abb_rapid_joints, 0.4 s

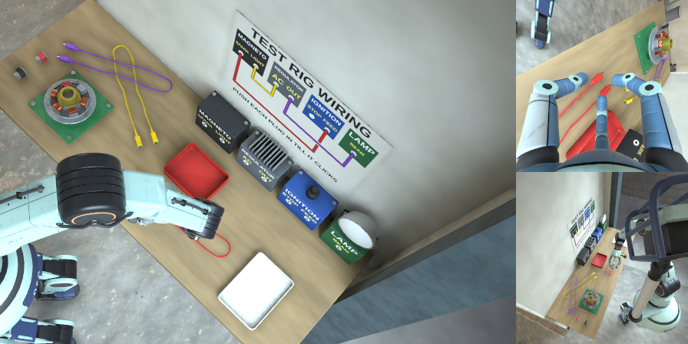R joints -8 35 108 33 67 -96, 318 180 77, -55 44 -71, 26 90 35, 39, tips 0 -31 147, 22 13 147, -22 13 147. Torso joints 287. Base. Camera 361 -276 1476, 16 34 -92, 99 -4 16
MoveAbsJ [-8.3,35.0,108.2,32.9,67.4,-96.2], vmax, fine, tool0;
g_MoveTo 38.8;
Set_thumb [0.0,-31.4,146.8];
Set_index [22.1,12.7,146.9];
Set_middle [-22.1,12.7,146.9];
Set_torso [287.1];
Set_base [0.0,0.0,0.0];

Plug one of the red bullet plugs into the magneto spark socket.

MoveAbsJ [-8.4,38.9,107.8,34.2,64.6,-97.8], vmax, fine, tool0;
g_MoveTo 12.5;
Set_thumb [0.0,-21.9,145.3];
Set_index [14.7,8.8,145.2];
Set_middle [-14.7,8.7,145.2];
